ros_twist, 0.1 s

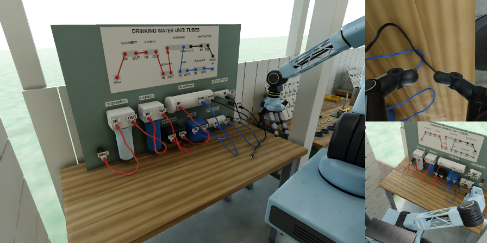R 522 -409 137, 4 6 -100, -89 45 -1, 25, tips 0 -26 158, 30 125 157, 0 23 160, -30 125 157. Base. Camera 8 627 636, 71 -58 -39, -64 -76 -3

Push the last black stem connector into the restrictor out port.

twist: {linear: {x: -0.073, y: 0.201, z: -0.094}, angular: {x: -0.08, y: -0.03, z: 1.21}}
gripper: {position: 0.025}
thumb: {thumb_x: 0.000, thumb_y: 0.000, thumb_z: 0.000}
index: {index_x: 0.000, index_y: 0.000, index_z: 0.000}
middle: {middle_x: 0.000, middle_y: 0.000, middle_z: 0.000}
ring: {ring_x: 0.000, ring_y: 0.000, ring_z: 0.000}
cmd_vel: {linear: {x: 0.000, y: 0.000}, angular: {z: 0.00}}
